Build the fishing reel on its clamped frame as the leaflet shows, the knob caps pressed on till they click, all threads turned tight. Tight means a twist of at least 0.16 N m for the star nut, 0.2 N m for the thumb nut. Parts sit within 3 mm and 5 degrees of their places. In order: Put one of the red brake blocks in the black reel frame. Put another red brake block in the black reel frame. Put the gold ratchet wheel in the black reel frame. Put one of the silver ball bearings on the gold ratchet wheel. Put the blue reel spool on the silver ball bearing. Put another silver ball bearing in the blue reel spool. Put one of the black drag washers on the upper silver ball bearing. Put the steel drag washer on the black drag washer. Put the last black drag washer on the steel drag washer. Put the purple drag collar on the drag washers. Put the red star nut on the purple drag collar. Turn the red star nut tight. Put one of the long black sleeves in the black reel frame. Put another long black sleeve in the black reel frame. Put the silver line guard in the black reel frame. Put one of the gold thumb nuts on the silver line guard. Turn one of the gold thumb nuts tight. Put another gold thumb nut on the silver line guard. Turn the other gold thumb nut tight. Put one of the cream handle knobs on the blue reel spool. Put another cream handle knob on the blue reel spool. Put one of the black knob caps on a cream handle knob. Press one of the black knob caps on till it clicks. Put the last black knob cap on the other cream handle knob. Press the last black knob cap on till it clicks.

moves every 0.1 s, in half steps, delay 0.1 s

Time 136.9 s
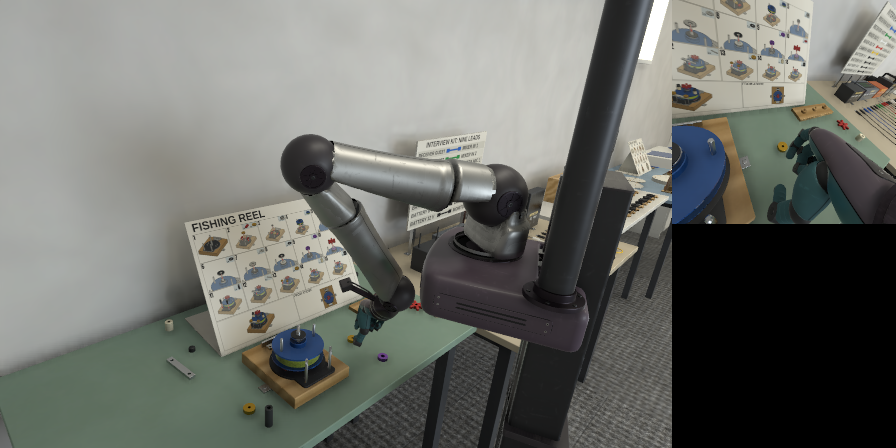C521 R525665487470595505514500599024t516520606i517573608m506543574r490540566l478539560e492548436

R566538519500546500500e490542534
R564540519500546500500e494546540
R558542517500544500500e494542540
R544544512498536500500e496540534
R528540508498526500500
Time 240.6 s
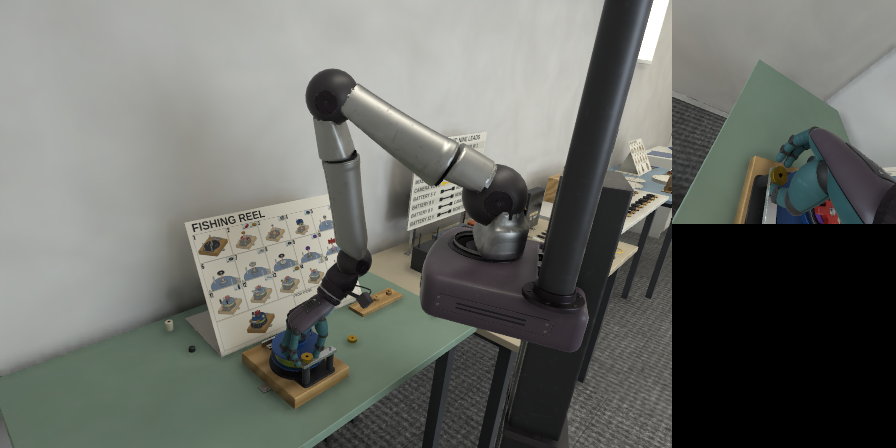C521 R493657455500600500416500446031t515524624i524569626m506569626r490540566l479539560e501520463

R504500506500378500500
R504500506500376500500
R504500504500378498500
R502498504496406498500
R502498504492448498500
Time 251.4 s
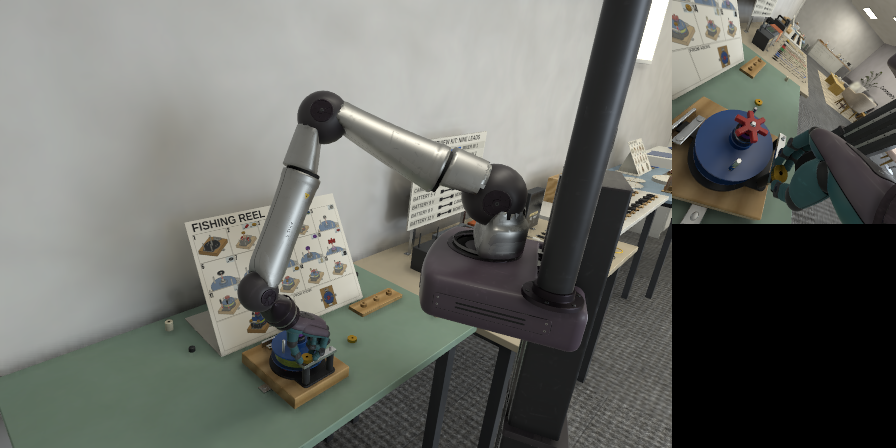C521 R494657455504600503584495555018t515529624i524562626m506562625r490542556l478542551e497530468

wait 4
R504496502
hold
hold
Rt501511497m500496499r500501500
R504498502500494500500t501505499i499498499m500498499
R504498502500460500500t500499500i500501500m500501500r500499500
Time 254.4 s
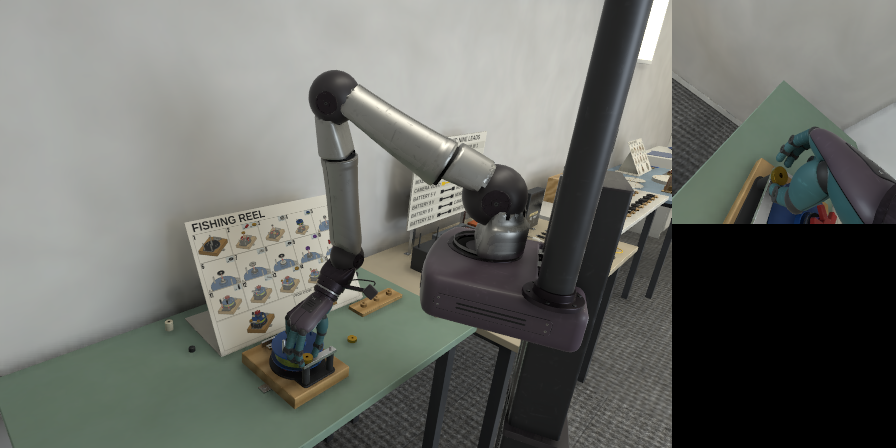C521 R493657455496600497436495423031t515524625i524569626m506569625r490540566l478539559e502521469

R502500506500376498500
R502500504500394498500
R504500504500434498500
hold
hold
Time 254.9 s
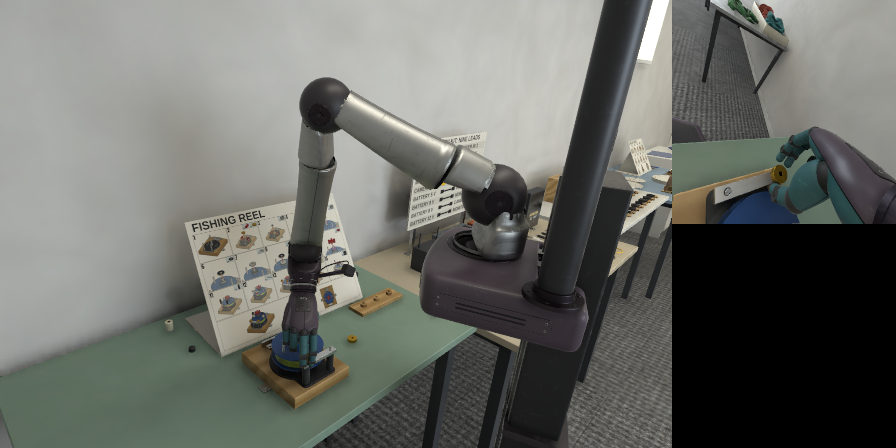C521 R494657455500600495506495400031t515524625i524569626m506569625r490540566l478539559e498524460

hold
hold
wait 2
R500500500
hold
hold
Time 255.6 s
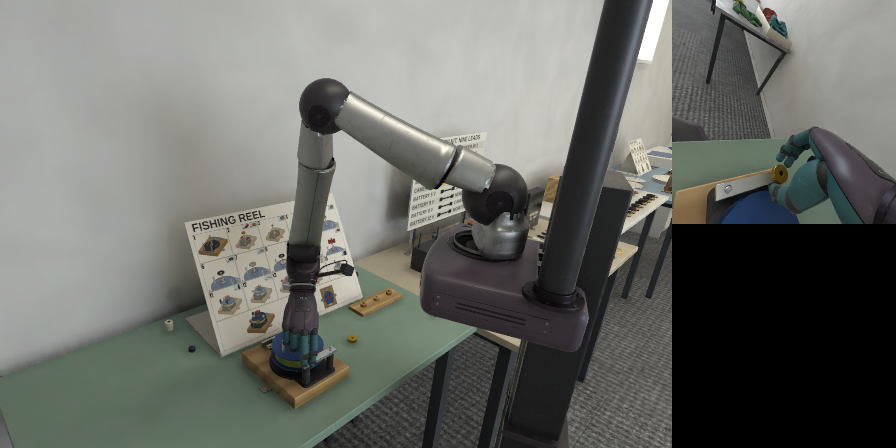C521 R494657456500600495507495400031t515524625i524569626m506569625r490540566l478539559e498524460

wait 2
Rt500506500i500494500m500495500
hold
Rt500506500i500494500m500495500
Rt500500499i500494500m500495500
Ri500498500m500495500
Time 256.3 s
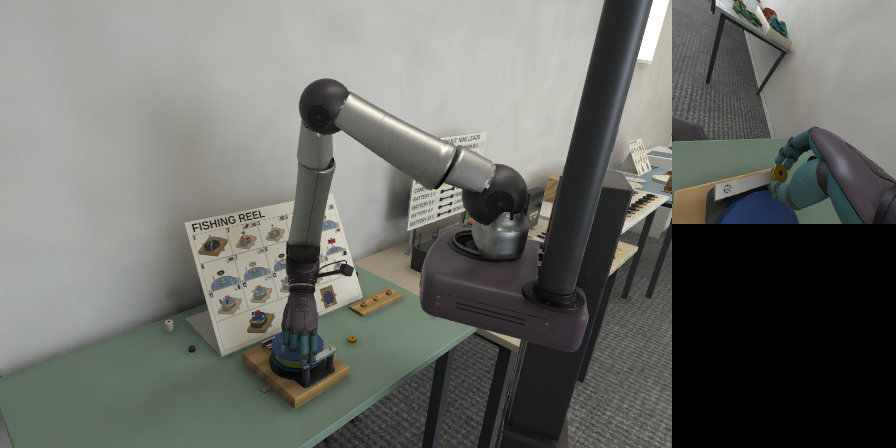C521 R494657456500600495507495400021t515528625i524564626m506564625r490540566l478539559e498524460

R502498500500508500500t500506499i499498499m500499499
R502500502500544500500t501512498i499497499m500499499r500500498l501500498
R504498502500584500500t501516496i499495498m500497498r500500497
R504498500500612500500i499494498m500495498r500500497l501500497
R504498498500620500500i499493498r500500497e519484554
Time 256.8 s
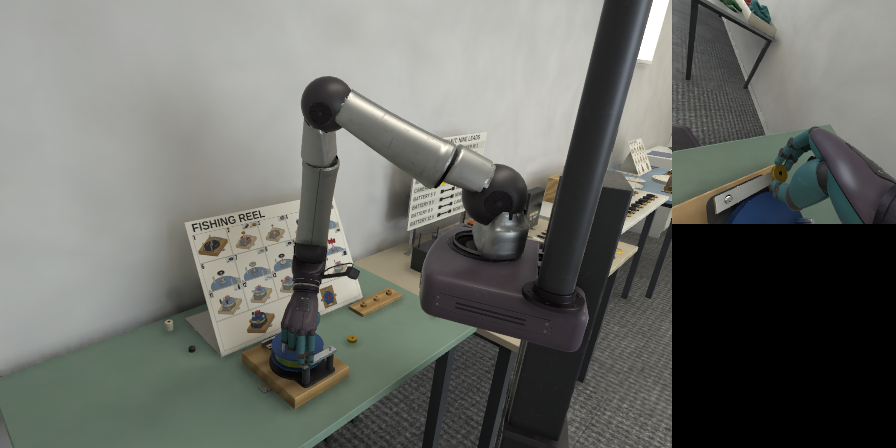C521 R493657456499600495484495401019t515529624i524563626m506563625r490540564l479540558e500523464

R502498498500622500500r500500497l501500498
R502498498500620502500r500500497l500500498e500504504
R502498498502618500500t503514497i499495498r500500497l500500498
R502498498502618500500
R504498500502618500500r500501497l500501498e479516430
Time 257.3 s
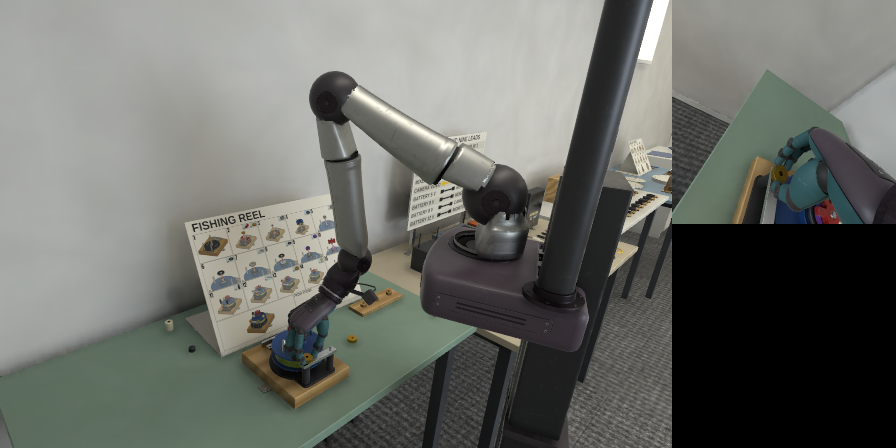C521 R493657455496600497408496461019t514529625i524561625m507563625r490540559l479540554e501522468

R504498500502618502500e479514410
R502498500502618502500
R502498500504618502500t503513496i498494498r499501499l500501498
R500498500502618500500
R500498500502618500500
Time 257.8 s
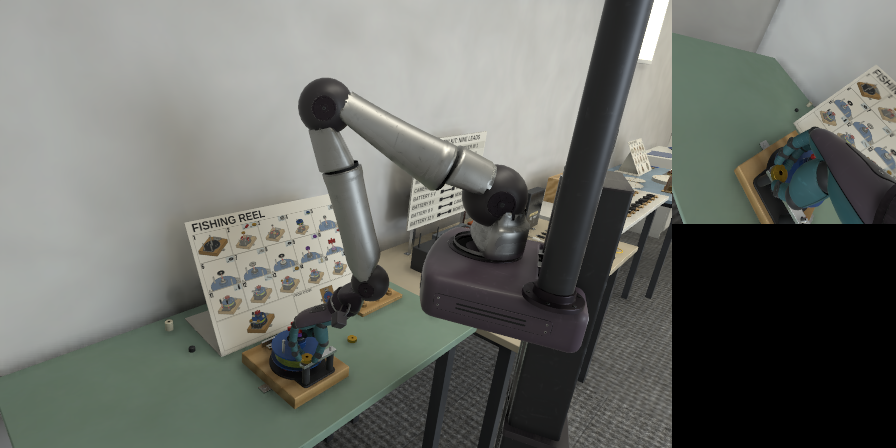C521 R494657456496600502413496549019t515529625i524563625m507563625r490541557l478541551e498523451

R500498500500620500500r500502499e504492468
R502498498502622500500
R500498498500624500500
R500498500500624500500e492518544
R500498500500624500500
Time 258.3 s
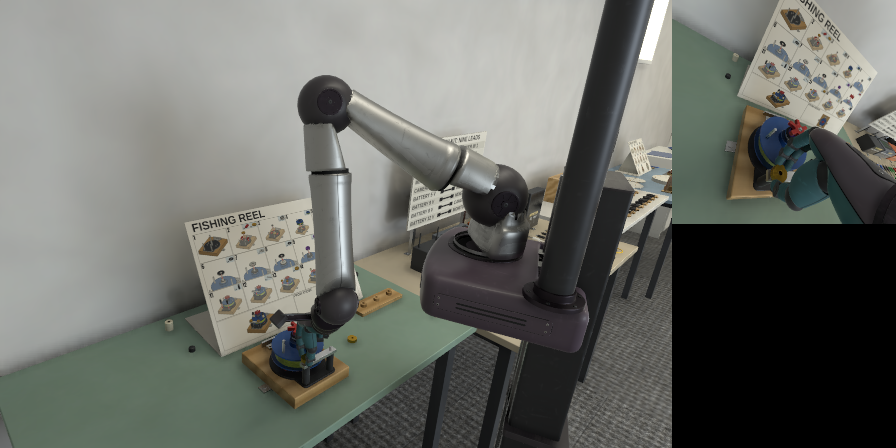C521 R494657456499600504487495599019t516529624i524563625m507562625r490543556l478541551e498523450

R500498500500624498500
R500498502500626498500
R502498502500626498500
R502498502500602500500
R502498502500560500500
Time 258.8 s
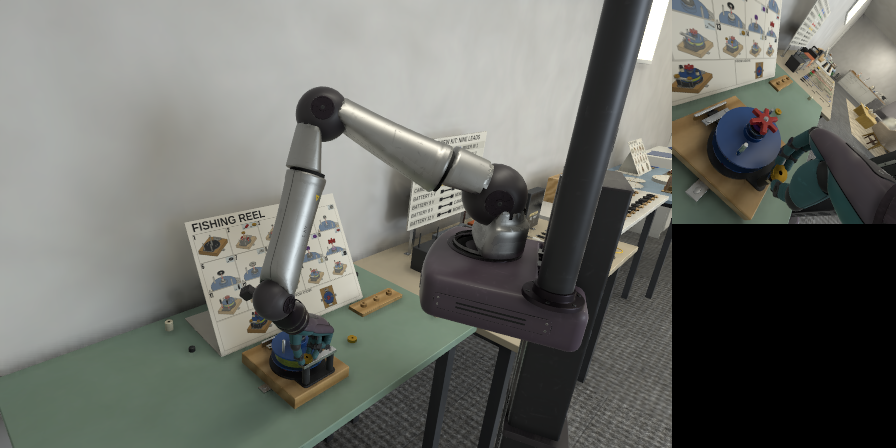C521 R494658455503600503573495568019t516529624i524563625m507563625r490543556l478541551e497529466

R502498502500524500500
hold
hold
Rt501510498i499495499m500496499
R502498502500494500500t500503500i500498500m500499500
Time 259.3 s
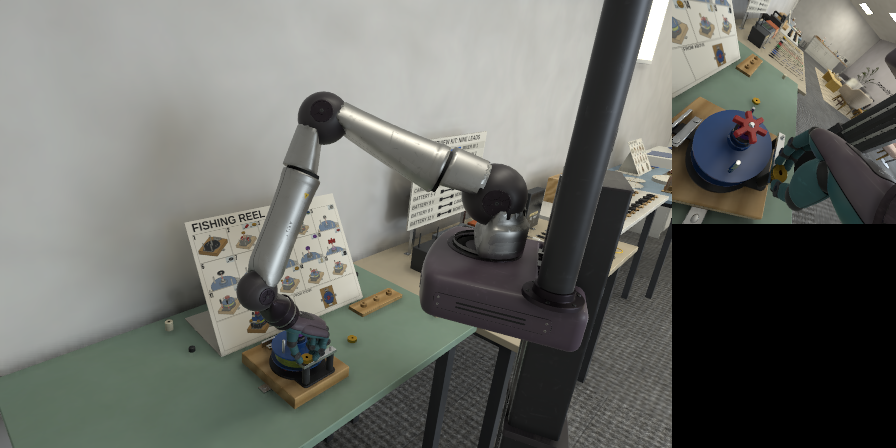C521 R494657455504600502584495554019t516529624i524563625m507563625r490543556l478541551e497530468

R502498500500458500500t500499500i500501500m500501500
R504498500500416500500t500497500i500503500m500503500
R504498500500388500500t500496500i500505500m500505500
R504498500500378500500
R502498500500376502500m500503500r500499501l500499501e509466420
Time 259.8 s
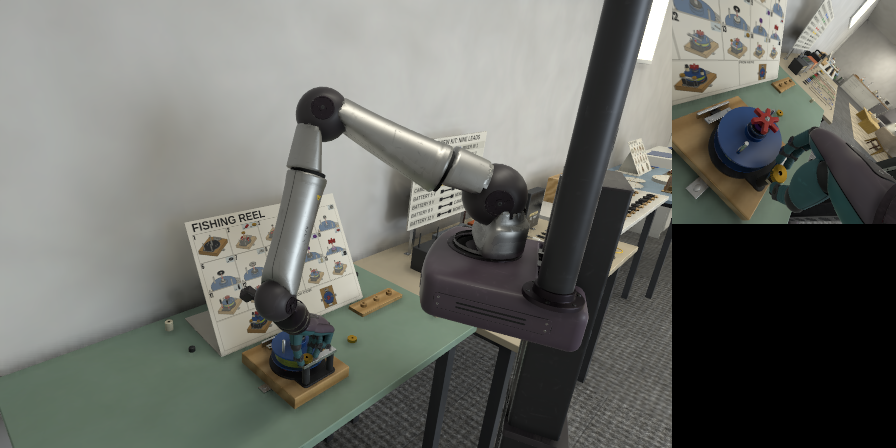C521 R494657456503600504548495588027t516525625i524567626m507567625r490543556l478541551e497528461

R502498500500374502500i500501500r500499502
R502498500500374500500r500498506l500499504
R504498500500376500500i500501500r500499504
R504498502500378500500r500499507l501499506e502498478
R506498500500380502500r500499505
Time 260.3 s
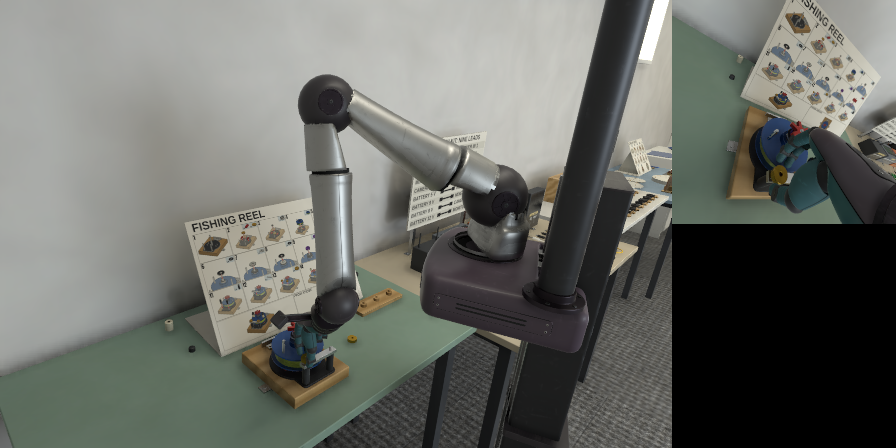C521 R493657456498600505448495585030t516524625i524569626m507569625r490541562l478540556e499522446

R506498500500382502500r500499503l501499504
R506500498498384500500r500500501e493514554
R506500498498384500500r500500501e499512586
R504500500498384500500
R504498502498382502500
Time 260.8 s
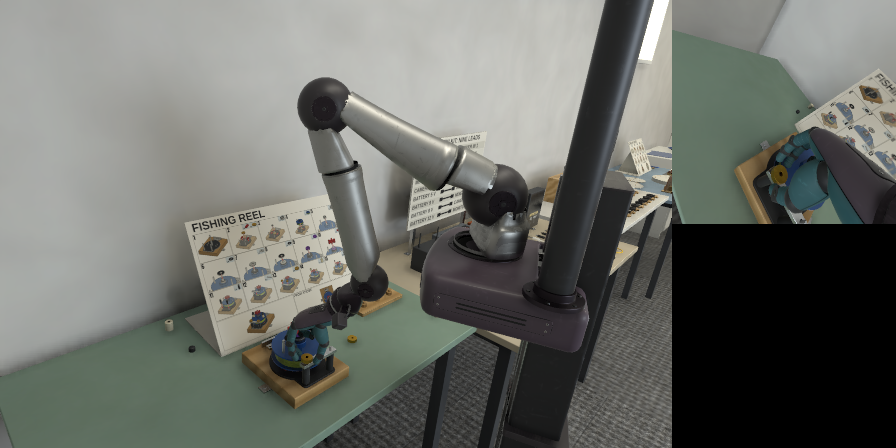C521 R493657455496600502402496521030t516524625i524569626m507569625r490540566l479539559e498523453

R502498502498382502500
R504498504498382500500
R504498504498382500500e515486548
R504498508498380500500
R504500508500378500500e498502494
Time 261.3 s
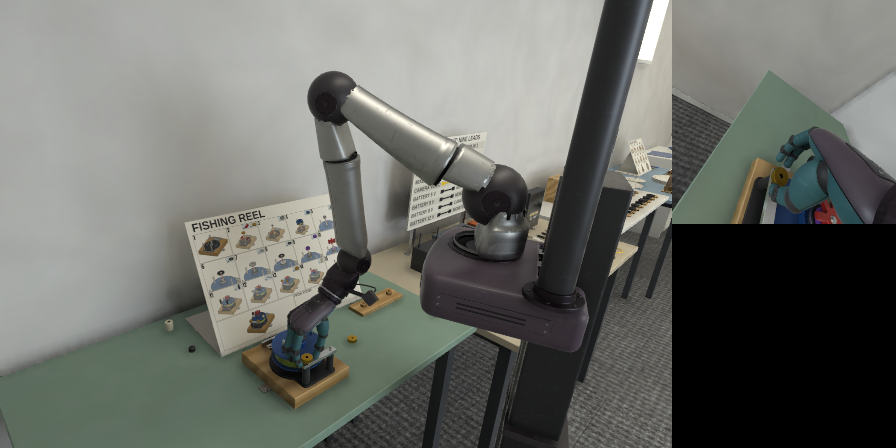C521 R493657454496600497429495429031t516524625i524569626m507569625r490540566l479539560e502521469

R502500508500376500500e488510468
R502500506500374498500e479520442
R502498506500394498500
R502500504502434498500
hold
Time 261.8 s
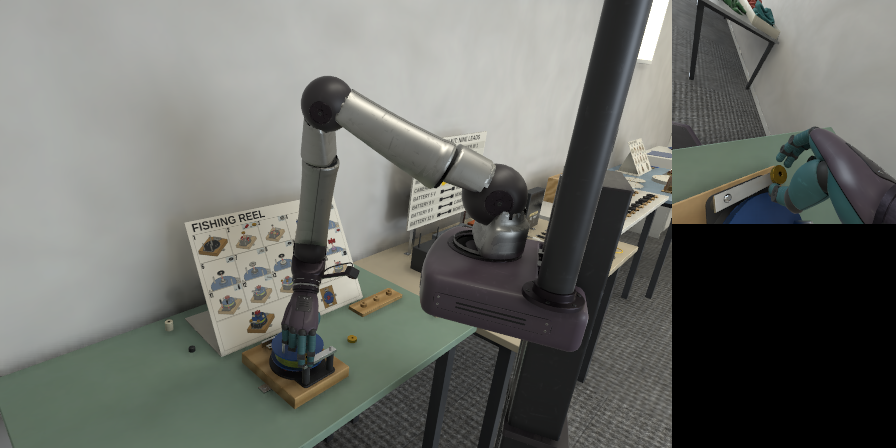C521 R494657455500600495501495400031t516524625i524569626m507569625r490540566l479539560e499523462

hold
hold
R502498502
Rt499507500i500494500m500495500
hold
Rt500507500i500494500m500495500
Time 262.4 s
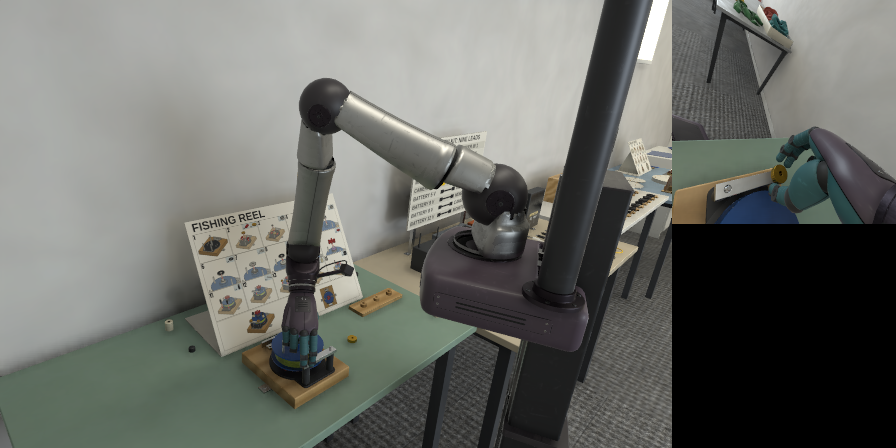C521 R494657455500600496507496400028t515525625i524568626m507568625r490540566l479539560e498524460

Rt500501499i500494500m500494500
Rt500504499i500498500m500499500
R502500502t501509498i499497499m500498499r500500499l500500499
R502500504500520500500t501515496i499496498m499496497r500500497l500500498
R504500502498560500500t501517495i499494497m499494497l501500497
R504498500498598500500t501515496r500500497
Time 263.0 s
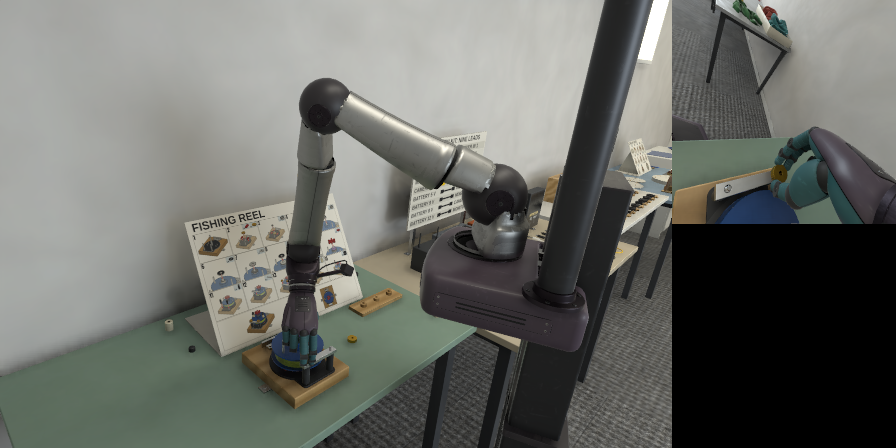C521 R494657456500600496501496400019t515530625i524563626m506564625r490540564l479539558e499523462

R504498500500618502500r500500497l501501497
R502498498500622500500r500500497e517486546
R502498498500620500500r500500497l500500498
R502498498500620500500r500500497l500500498
R502498500500618502500e484514468
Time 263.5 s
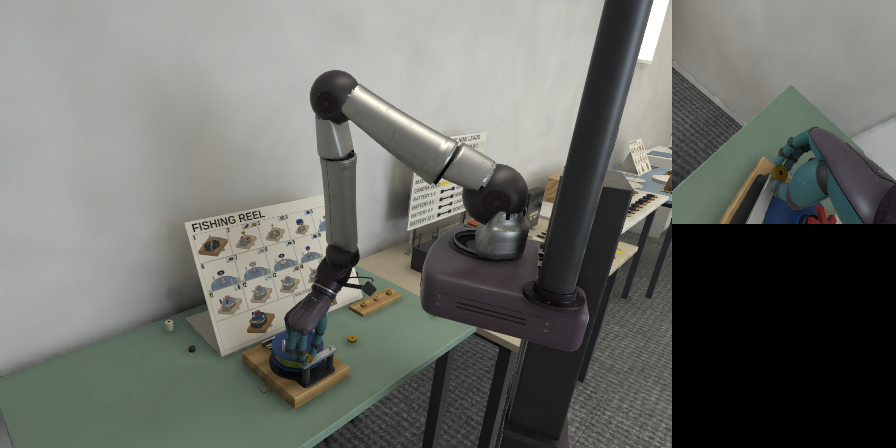C521 R494657455497600496423495436018t514530625i524562625m506563625r490540560l479539554e502521471

R502498500502618502500
R502498500502618500500t503515496r500501498l500501498e479518416
R502498500502618500500
R502498502502618500500
R502498502504618502500r499501499l500501499
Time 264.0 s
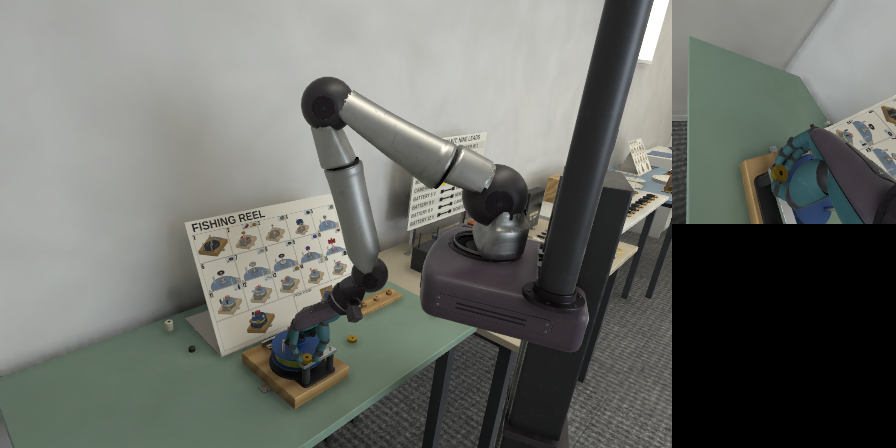C521 R494658455496600500402496521018t514530625i524562625m506563625r491541557l479540551e498524457

R500498502504618502500
R500498502502620502500
R500498500500622500500r500502499e504492478
R500498500500624500500
R500498502500624500500
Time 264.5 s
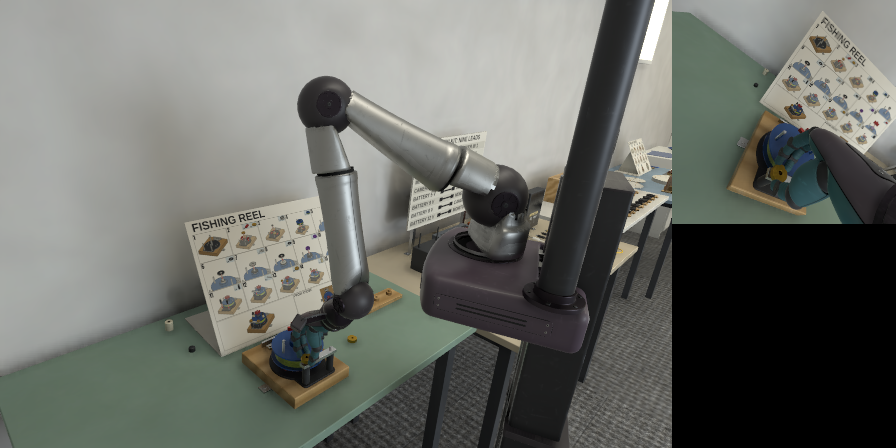C521 R494658456498600504458495590018t515530625i524563625m506562625r490543556l478541551e498522448

R502498502500624500500
R502498502500624498500
R502498502500624498500
R502498502500624498500
R502498502500620498500
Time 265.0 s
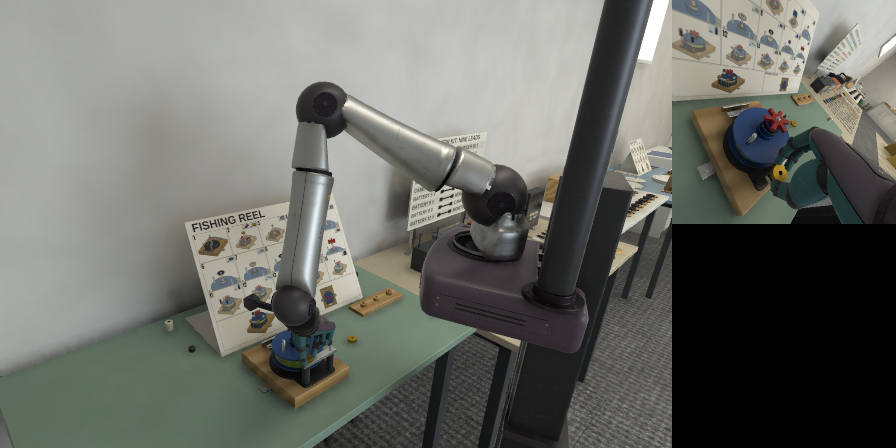C521 R494658455502600504549496587018t515530625i524563625m506562625r490543555l478541550e497527461

R502498504500588498500
hold
hold
hold
hold
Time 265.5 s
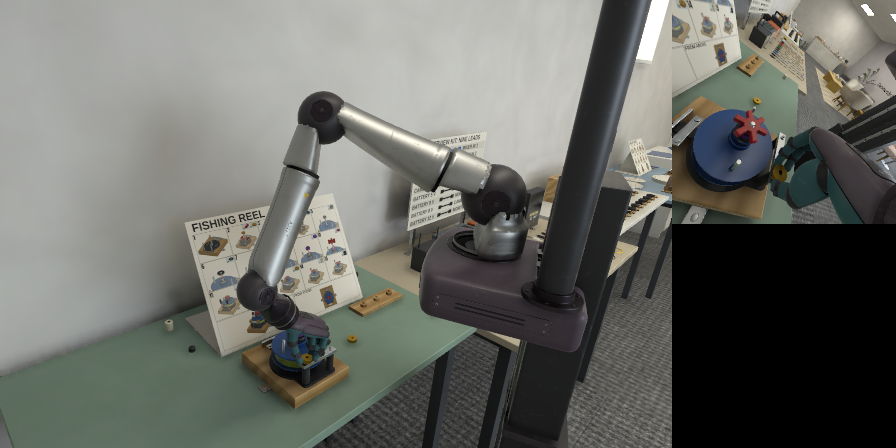C521 R494658455504600502584495554018t515530625i524563625m506562625r490543555l478541550e497530468

Rt500508498i499496499m500498499
R504498502502494500500t500501500i500499500m500499500
R504498502502458500500t500498500i500502500m500502500
R504498502502416502500t500496500i500504500m500504500
R502498502500386502500t500494499i500507500m500506500r500499502l500499501
R502498502500376500500t499496499i500504500r500498504l500498505
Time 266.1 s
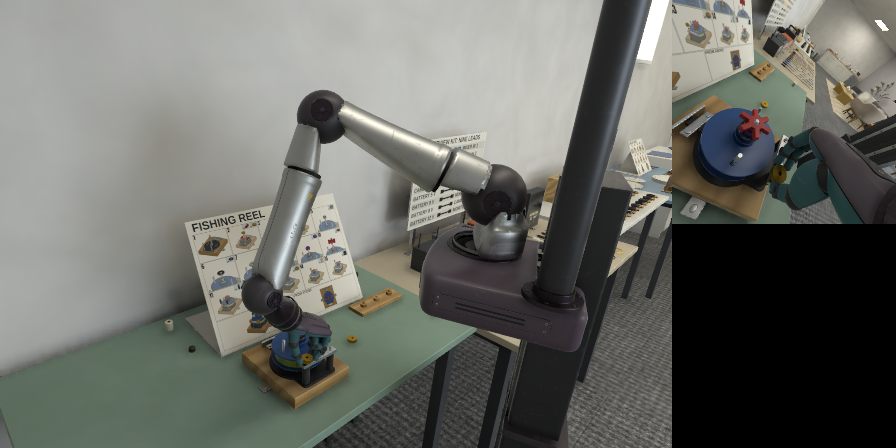C521 R494658455503600503564495577026t516525625i524566625m506566625r490543556l478541551e497527461

R500498502502374500500t500499499r500497505l500499504
R500498502502374502500i499500500r500499506
R500498500500374502500l501499504
R502498500500374500500t500501500r500500504l501499504
R502498502500374500500l501500504
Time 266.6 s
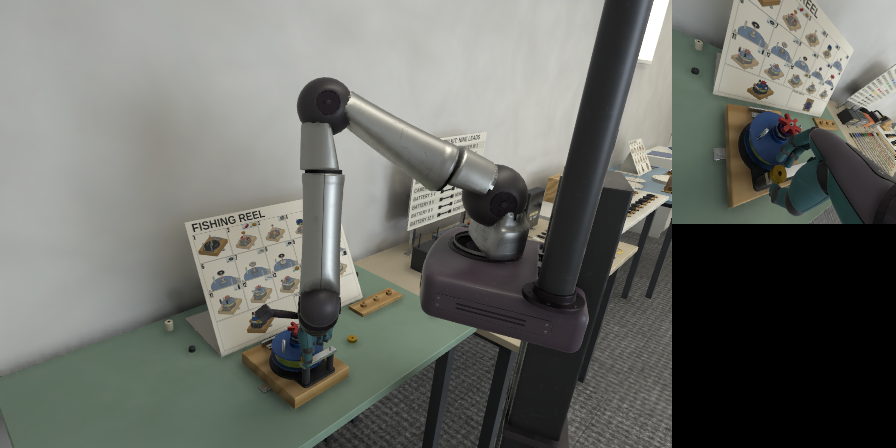C521 R494657456499600504484495599031t515523624i524569625m506569625r490541563l478540556e498523449

R502498500500376502500r500500502l500500502e496506506
R502498498500378502500r500500501
R504500498498380502500
R506500498498380500500e499510584
R506500498498380500500
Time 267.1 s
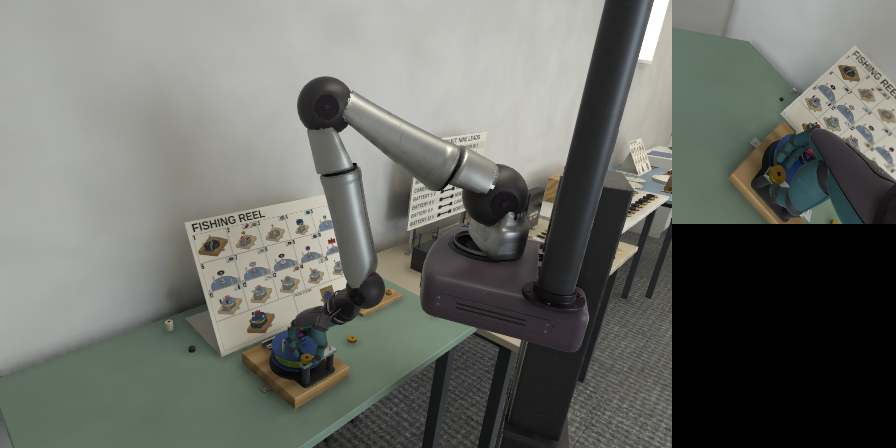C521 R493657456496600503411495546030t515524624i523569625m506569625r490540566l478539560e498523450

R502498498498380502500
R502498500498378502500
R504498502498378502500
R506498504498378500500e516488544
R504498506500378500500
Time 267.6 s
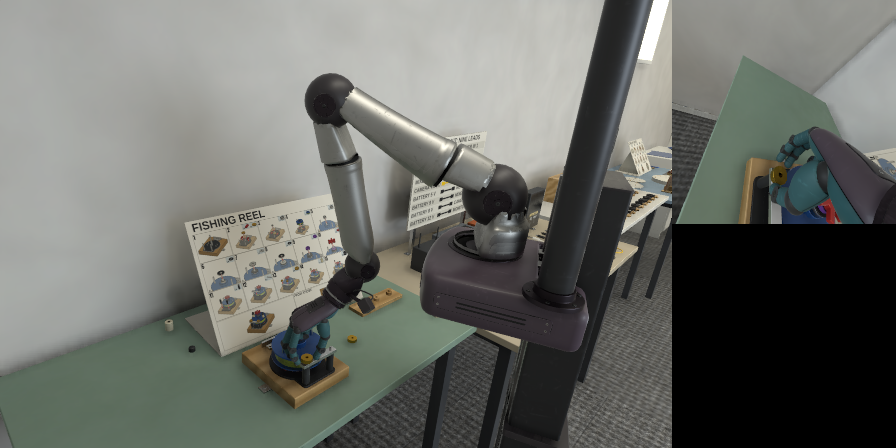C521 R493657455496600498413495450030t515524624i523569625m506569625r490540566l478539560e501521469

R504500506500376500500e496502486
R504500506500374500500
R504500504500374498500
R504500504500396498500
R504500504500436498500
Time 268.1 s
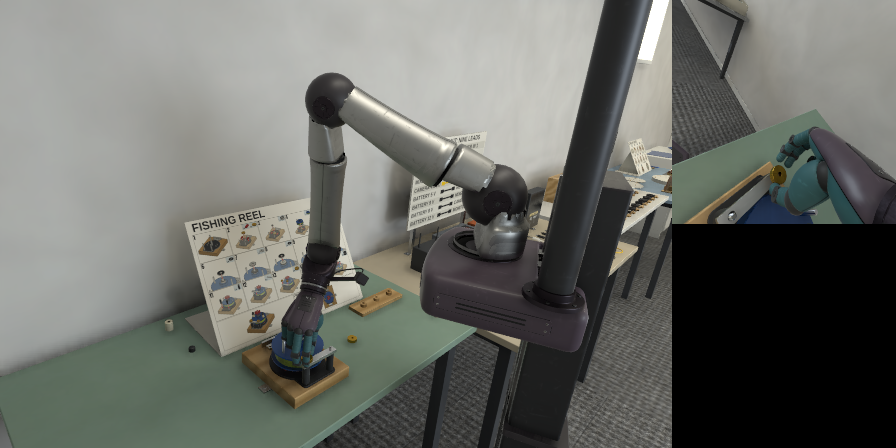C521 R493657455498600495488495401030t515524624i523569625m506569625r490540566l478539560e499523462

hold
hold
hold
hold
Rt500504500i500496500m501495500
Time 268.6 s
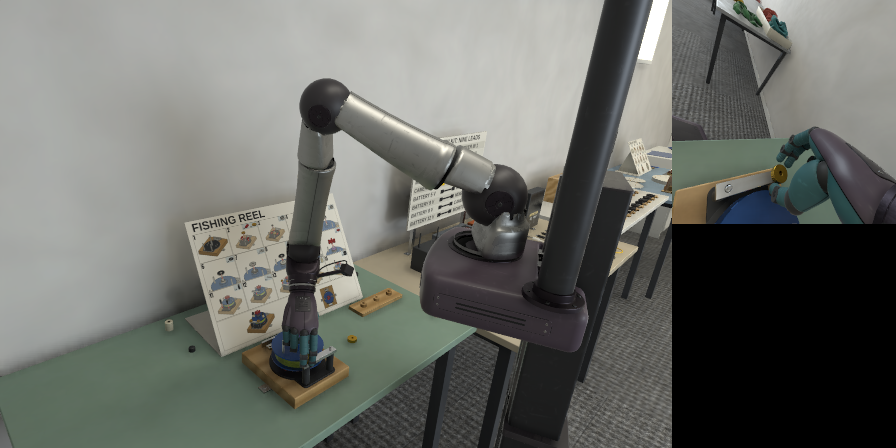C521 R494657456500600495507495400030t515524624i523569625m506569625r490540566l478539560e498524460

R504498502
Rt499504500i500496500m500495500
Rt499503500i500496500m500495500
R502500502500502500500t500504500i500496500m499500500
R502500502500508500500t500499500i500496500m500500499
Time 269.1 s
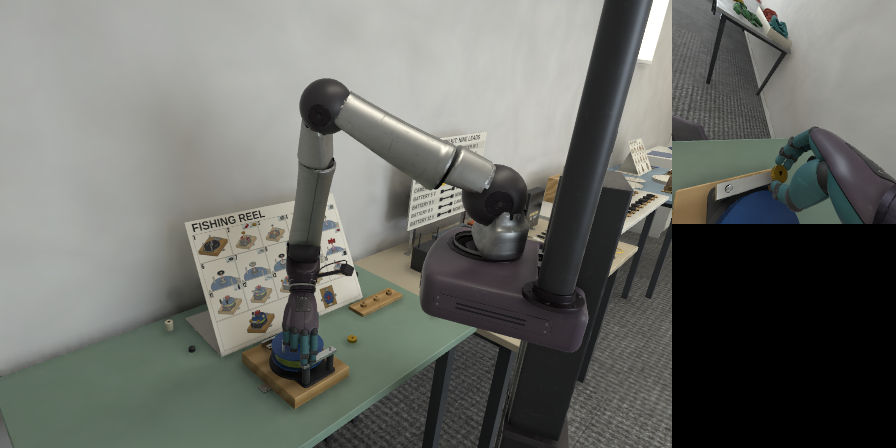C521 R494657456500600495507495400021t515528624i524563625m506564626r490540566l478539560e498524460

R502500502500544500500t500503500i500499500m500497499
R504500500500584500500t501507498i499497499m500494498r500500498l501501498
R504498500500612500500t501509498r500500497
R504498500500620500500t501510498i499496499m500494499r500500497l501500497e519484554
R504498500500620500500t501509498m500495499r500500497l500500498
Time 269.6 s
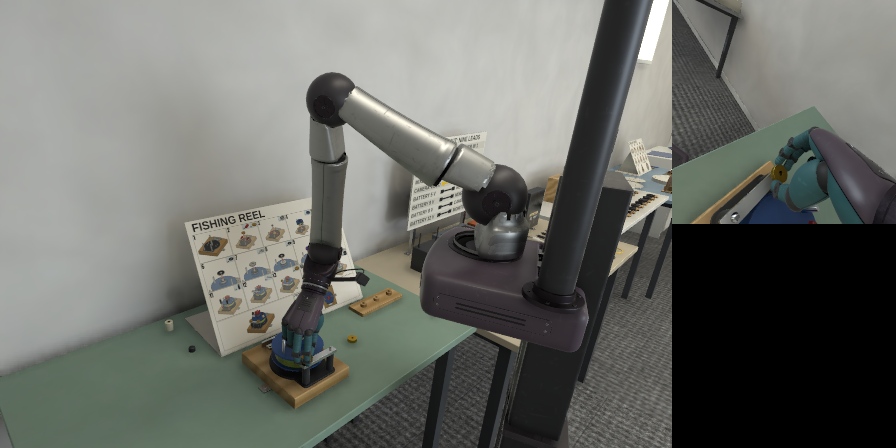C521 R494657455498600495450495414019t515529624i523563625m506563625r490540563l479540557e502521470

R504498500500620500500t501511497i499495498m500494498r500500497l500500498e500504504
R504498500502620500500t501513496r500500497l500500498
R504500500502618500500t502513496i499495498r500500497l501501498
R504498502502618500500m500493498l500501498e479518434
R504498502502618502500r500501497l500501498e477514412
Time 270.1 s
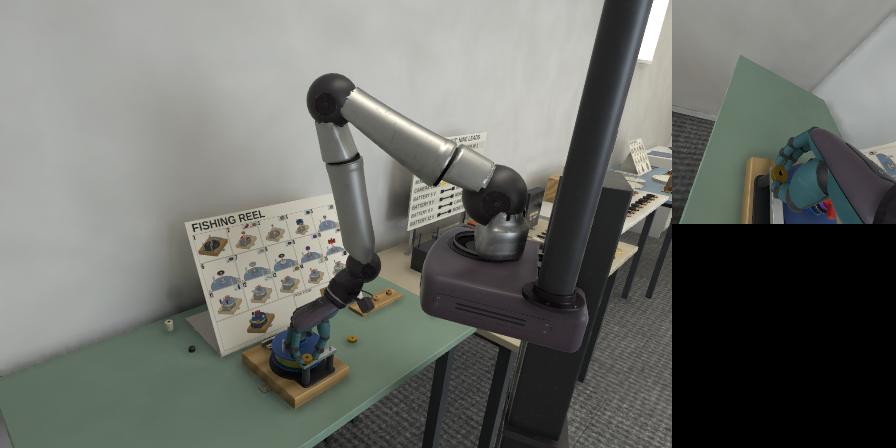C521 R494657455496600498401496487019t515529624i523563625m507563626r490540559l479540554e500523466

R504498502504618502500
R502498502504618500500t501512497m499493497l500501498
R502498502502618500500r499501499
R502498502500620500500
R502498502502620500500e504492470
